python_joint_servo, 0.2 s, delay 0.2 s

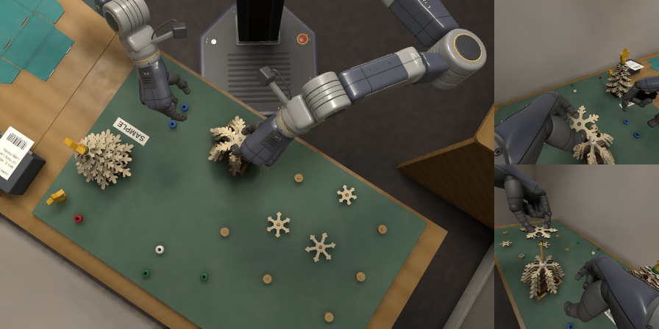R joints 89 85 -72 136 79 -65 63, 383 -200 185, 9 41 -91, 99 -12 5, 30, tips 15 16 125, 15 78 125, 6 44 74, -10 40 66, -21 39 59. L joints 24 95 -71 89 92 -64 41, 481 -71 246, -23 -36 -90, -82 57 -1, 11, tips 16 -30 124, 15 -67 126, 7 -44 69, -10 -41 61, -22 -40 55. Torso joints 513. Base. Camera 648 -62 1173, -12 0 -99, 3 100 0
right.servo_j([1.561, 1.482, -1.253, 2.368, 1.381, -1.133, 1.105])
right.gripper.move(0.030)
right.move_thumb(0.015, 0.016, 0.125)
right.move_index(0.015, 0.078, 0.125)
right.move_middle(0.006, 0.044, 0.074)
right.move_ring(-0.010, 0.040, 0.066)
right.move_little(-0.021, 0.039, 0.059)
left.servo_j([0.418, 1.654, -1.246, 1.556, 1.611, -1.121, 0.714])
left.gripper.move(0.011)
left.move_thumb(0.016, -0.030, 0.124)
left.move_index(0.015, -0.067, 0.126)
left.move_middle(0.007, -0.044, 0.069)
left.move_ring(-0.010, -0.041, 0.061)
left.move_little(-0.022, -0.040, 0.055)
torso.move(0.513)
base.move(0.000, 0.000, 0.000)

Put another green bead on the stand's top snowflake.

right.servo_j([1.563, 1.481, -1.252, 2.369, 1.382, -1.133, 1.104])
right.move_thumb(0.016, 0.016, 0.125)
right.move_ring(-0.010, 0.040, 0.065)
right.move_little(-0.022, 0.039, 0.059)
left.servo_j([0.389, 1.651, -1.241, 1.522, 1.624, -1.129, 0.667])
left.gripper.move(0.000)
left.move_thumb(0.015, -0.036, 0.123)
left.move_index(0.015, -0.061, 0.125)
left.move_ring(-0.010, -0.040, 0.061)
left.move_little(-0.021, -0.040, 0.055)
base.move(-0.004, -0.010, 0.034)
